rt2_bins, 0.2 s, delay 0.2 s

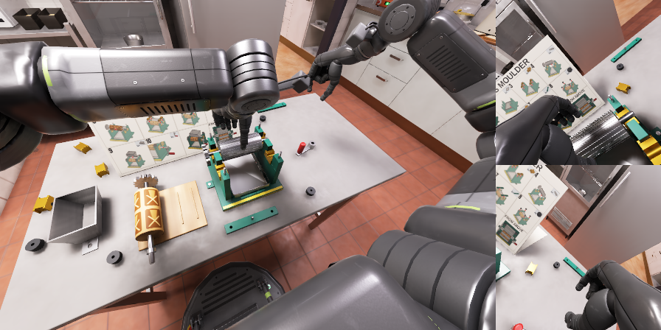R 485 -433 1012, 0 0 -100, 99 16 0, 23, tips 15 20 125, 15 73 126, 6 44 74, -10 40 66, -21 40 59. L 447 -162 960, -1 -2 -100, -100 4 1, 68, tips 15 -5 124, 21 -89 126, 4 -88 125, -13 -89 122, -27 -90 109. Base. Camera 140 -37 1267, 53 -28 -80, -40 -91 6

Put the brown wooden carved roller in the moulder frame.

0 128 128 128 128 128 128 192 128 128 128 128 128 128 128 128 128 128 128 128 128 128 128 128 128 141 128 128 128 74 128 128 128 128 128 128 128 128 128 128 128 128 128 128 128 128 128 128
